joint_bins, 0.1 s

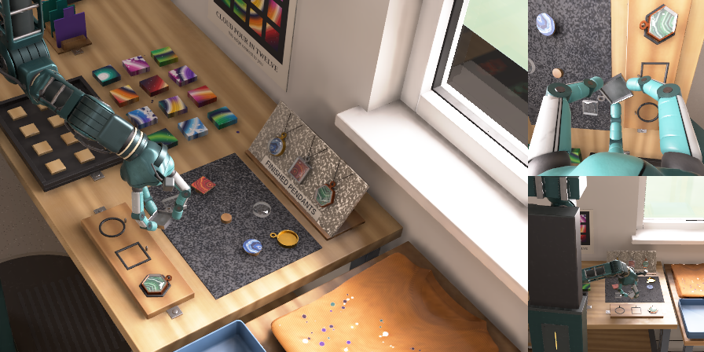R joints 77 -12 116 39 -67 118, 223 -299 72, 13 -24 -96, -91 35 -21, 43, tips 0 -31 152, 24 14 151, -28 16 152. Torso joints 759. Base. Camera -185 -1383 1300, 36 62 -69, 90 -44 7

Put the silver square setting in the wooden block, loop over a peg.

133 136 121 111 124 156 49 128 128 128 128 128 128 128 128 128 128 128 128 128
